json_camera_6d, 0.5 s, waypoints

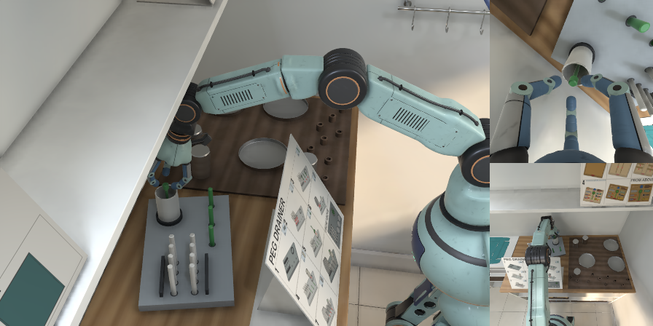R -199 41 1515, -28 70 66, 6 70 -71, 36, tips 0 -26 146, 23 13 147, -23 13 147. Base. Camera 1148, -2 -77 -64
{"arm": {"position": [-0.199, 0.041, 1.515], "rotation": [0.959, 0.159, 0.237, 0.060, 0.699, -0.713], "gripper": 0.036, "thumb": [0.000, -0.026, 0.146], "index": [0.023, 0.013, 0.147], "middle": [-0.023, 0.013, 0.147]}, "base": [0.000, 0.000, 0.000]}

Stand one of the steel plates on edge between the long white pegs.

{"arm": {"position": [-0.165, 0.026, 1.537], "rotation": [0.959, 0.159, 0.237, 0.060, 0.699, -0.713], "gripper": 0.027, "thumb": [0.000, -0.022, 0.146], "index": [0.018, 0.011, 0.147], "middle": [-0.018, 0.011, 0.147]}, "base": [0.000, 0.000, 0.000]}
